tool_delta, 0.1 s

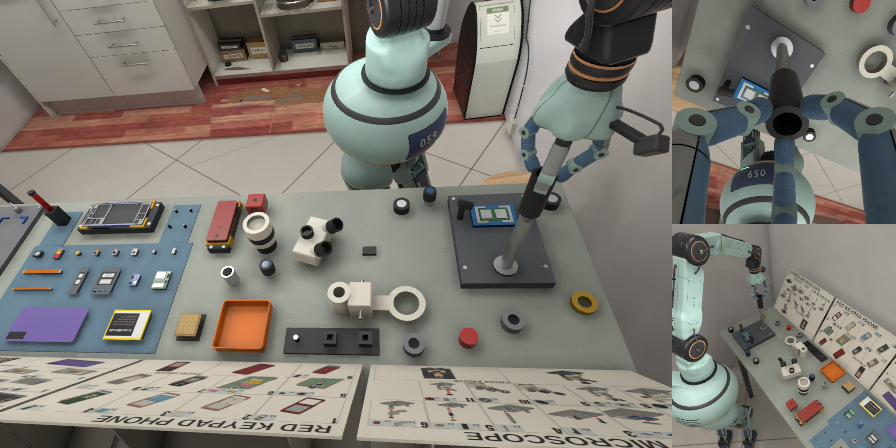R 249 414 380, -2 100 -1, -100 -2 6, 27, tips 0 -18 146, 20 12 146, -20 12 146. Base. Camera 1514, -10 79 61, 99 13 0

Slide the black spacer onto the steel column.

R500499509500500500485t500513494i486491493m516491492 B500500500
